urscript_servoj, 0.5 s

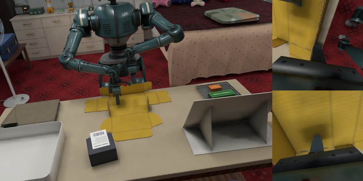R joints 60 21 -86 88 62 -83 -23, 440 -56 815, 1 -1 -100, 100 1 1, 0. L joints 82 23 -116 125 51 -76 22, 325 61 864, 27 0 -96, -96 -1 -27, 0. Torso joints 443. Base. Camera 1644 -45 1593, -86 8 -51, 13 99 -8
servoj([1.0486, 0.3661, -1.4947, 1.5290, 1.0754, -1.4414, -0.4050]) # right
rq_move(255) # right
servoj([1.4327, 0.4017, -2.0246, 2.1790, 0.8970, -1.3347, 0.3852]) # left
rq_move(255) # left
set_torso([0.443])
set_base([0.000, 0.000, 0.0000])

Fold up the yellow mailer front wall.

servoj([1.0371, 0.3622, -1.5023, 1.5148, 1.0777, -1.4332, -0.4131]) # right
servoj([1.4593, 0.6933, -2.1131, 2.2777, 0.9998, -1.1929, 0.1600]) # left
rq_move(141) # left
set_base([0.000, 0.000, -0.0004])
